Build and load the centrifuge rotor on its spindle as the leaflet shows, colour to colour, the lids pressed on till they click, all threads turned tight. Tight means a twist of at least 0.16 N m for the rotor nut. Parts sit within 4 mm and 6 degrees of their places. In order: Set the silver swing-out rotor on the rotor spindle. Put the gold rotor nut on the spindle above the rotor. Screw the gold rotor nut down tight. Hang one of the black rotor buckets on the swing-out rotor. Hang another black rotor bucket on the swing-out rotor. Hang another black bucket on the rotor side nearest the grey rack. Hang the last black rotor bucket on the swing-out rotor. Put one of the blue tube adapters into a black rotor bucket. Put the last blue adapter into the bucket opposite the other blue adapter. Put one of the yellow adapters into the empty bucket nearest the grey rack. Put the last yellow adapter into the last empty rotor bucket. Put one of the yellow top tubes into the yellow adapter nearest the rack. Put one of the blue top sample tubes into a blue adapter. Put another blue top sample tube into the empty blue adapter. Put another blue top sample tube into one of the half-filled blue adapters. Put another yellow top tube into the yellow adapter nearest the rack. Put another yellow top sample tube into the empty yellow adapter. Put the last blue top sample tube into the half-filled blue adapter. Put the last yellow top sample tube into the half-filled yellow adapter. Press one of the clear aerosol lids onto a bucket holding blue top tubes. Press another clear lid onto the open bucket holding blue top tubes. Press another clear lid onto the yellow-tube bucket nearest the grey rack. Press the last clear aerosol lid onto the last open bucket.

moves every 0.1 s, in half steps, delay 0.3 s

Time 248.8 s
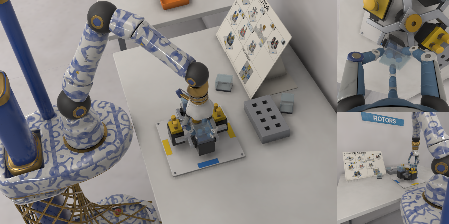C547 R486830530500600501597499526046t500471645i528516645m472516645e420732563

R500524500i470482484m530482484
R503500500500500500500
R501500501
hold
hold
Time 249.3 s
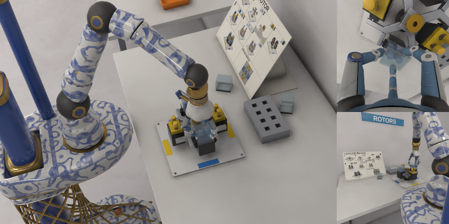C547 R486830530501600501597499526046t500471645i528516645m472516645e421732563

hold
hold
R496502498
R493500498
R493500498
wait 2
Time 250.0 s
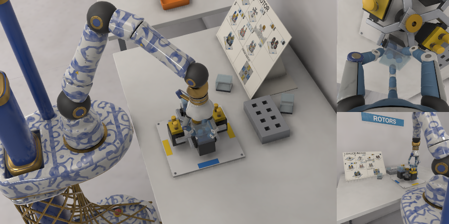C547 R486830530501600501597499526046t500471645i528515645m472515645e419731562

hold
Rt500511496i484491494m516491494
Rt500499500i499500500m501500500
Ri501500500m499500500
Rt500499500i501500500m499500500
Rt500498500i501500500m499500500
Rt500497500i501501500m499501500
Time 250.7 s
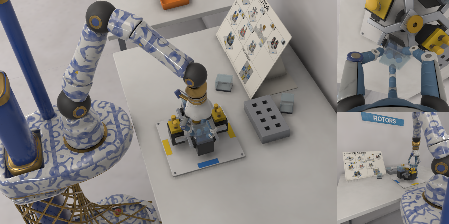C547 R485830530501600501597499526049t500469645i529516646m471516646e419731562

Rt500490500i508505500m493505500
Rt500490501i509506501m492506501
Rt500492501i506504501m494504501
Rt500496501
R500496500
R500478500
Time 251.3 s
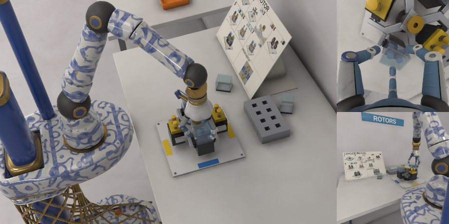C547 R485830530501600501597499526068t500459646i537521646m464521646e419731562

R500458500
R500448500
R501452507500502503500
R509464530500506503500
R517480556500510500500
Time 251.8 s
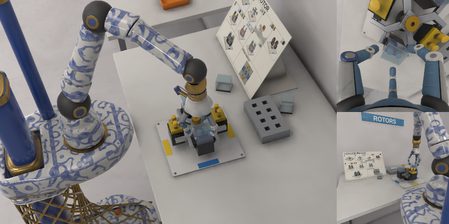C547 R485823530501600501597499526071t500457646i538522647m462521647e416729561

R525494584500516500500
R531504603500520500500
R532512613501522501500e517520553
R532516615501522501500
R532518615500522500500
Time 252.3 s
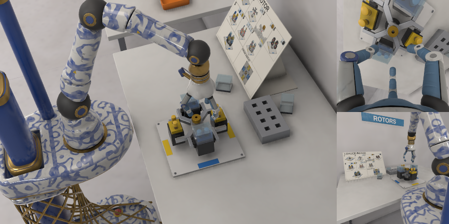C547 R490818547500600500599500515071t500457646i538522647m462521647e415730567

R534518614500522500500
R532520613500522500500
R532524613501522499500
R531532611501520499500
R531538608501520499500e528554556
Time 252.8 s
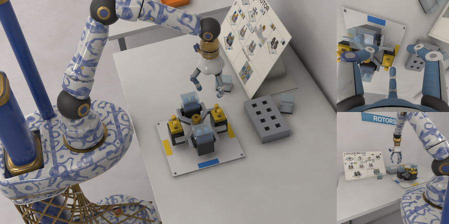C547 R499823578499600499600501494071t500457646i538522647m462521647e421738582

R530550604501520499500
R527562596501518499500
R522574576501514499500
R518580554501510499500
R509568530501506499500
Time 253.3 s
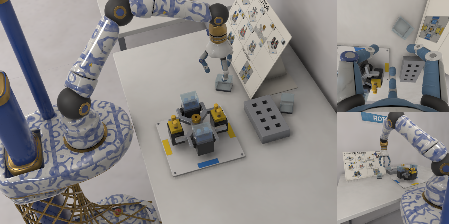C547 R506835606498600499597501476071t500457646i538522647m462521647e429753596

R504546510
R500524500
R501508499
hold
hold
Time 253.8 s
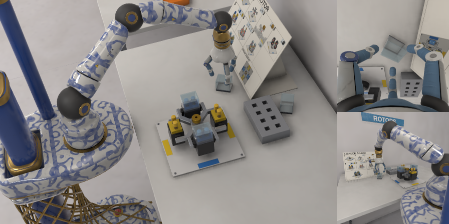C547 R508849614499600499596501471071t500457646i538522647m462521647e433762600

hold
R501510501501500499500t500505500i495497500m505497500
R503522500t500511500i490495500m510495500
R503526500t500512500i489494500m511494500
R500524500t500502500i498499500m502499500
R500514500t500507498i491494497m510494497
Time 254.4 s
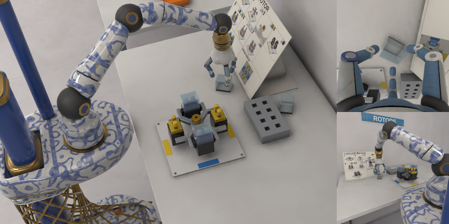C547 R509851614499600500596501471066t500459646i536520647m464520647e433762600

Rt500516495i479488491m521488491
Rt500525490i468482483m532482483
Rt500524490m531483483
Ri469484484
hold
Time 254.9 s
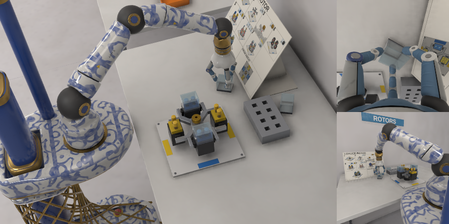C547 R509855614499600500596501471047t500469646i528515646m472515646e434764601

hold
R500476500
R500448500e487482498
R499424499
R497414491500504500500
R494412464500518500500
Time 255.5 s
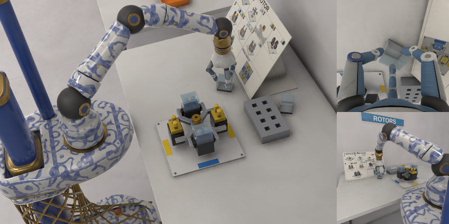C547 R509854614499600500596501471046t500470645i528515646m472515646e434764601

R489418436500530500500
R485430409500542500500
R483440392499552501500m531485484
R481450383499556501500e478464471
R481456381499558501500
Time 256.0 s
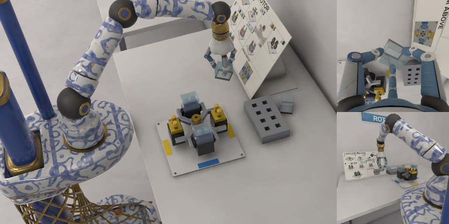C547 R508832607500600501592500460046t500470645i528515646m472515646e428753596

R481460381499558501500
R481462381499558501500
R482474388499554501500
R484486402499546501500
R489506433500532500500e507500493
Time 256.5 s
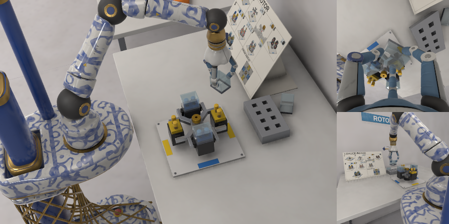C547 R503818574501600501556500417046t500470645i528515646m472515646e423741585

R494518464499518499500t500521491i468485484e508506503
R499514487
R499506496499502501500
hold
hold
